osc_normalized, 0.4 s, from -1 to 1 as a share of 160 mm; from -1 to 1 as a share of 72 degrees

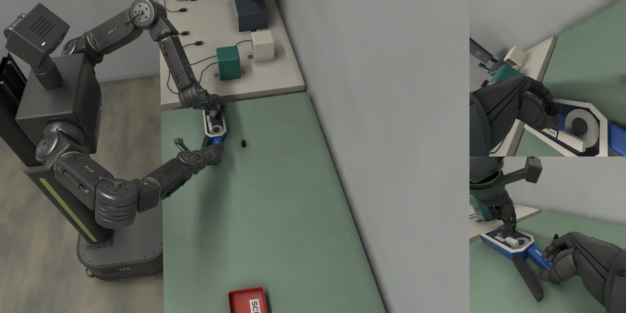R 484 -99 45, -10 63 -77, 97 22 6, 22, tips 13 22 105, 20 56 105, 5 57 105, -9 33 56, -18 33 50. L 527 52 55, -1 1 -100, -68 -73 0, 32, tips 12 -16 105, 20 -61 105, 5 -62 105, -9 -35 48, -19 -35 44. Base. Camera 538 -912 1080, 2 60 -80, 99 -12 -6

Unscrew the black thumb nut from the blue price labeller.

[0.000, 0.002, 0.000, 0.000, 0.000, 0.000, 0.47, 0.000, 0.000, 0.000, 0.000, 0.000, 0.000, 0.000, 0.000, 0.000, 0.000, 0.000, 0.000, 0.000, 0.000, 0.000, -0.002, -0.002, 0.002, -0.004, 0.005, -0.603, 0.09, 0.000, 0.000, 0.000, 0.000, -0.006, 0.000, 0.000, 0.000, 0.000, 0.001, -0.008, 0.020, -0.002, -0.003, 0.006, 0.000, 0.000, 0.000]
